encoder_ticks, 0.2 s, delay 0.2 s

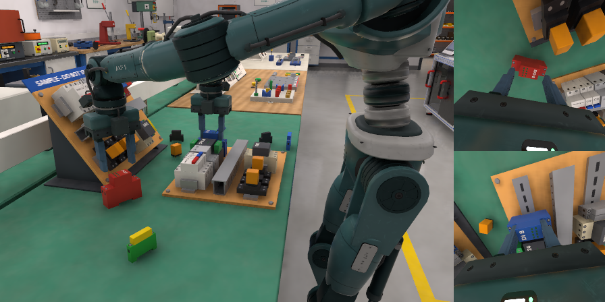R joints 67 25 -93 94 68 -79 162, 429 -72 83, 0 0 -100, -100 2 0, 44. L joints 69 26 -81 58 75 -80 -2, 579 209 102, 0 0 -100, -56 -83 0, 58. Torso joints 493. Base. Camera 171 865 420, 21 -91 -37, -98 -22 0
2810,2334,995,3113,2820,1144,3892,44,2835,2347,1124,2711,2896,1141,2021,58,493,0,0,2048

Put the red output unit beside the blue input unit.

2809,2331,996,3112,2820,1143,3894,35,2827,2347,1123,2711,2891,1151,2021,58,493,0,0,2048
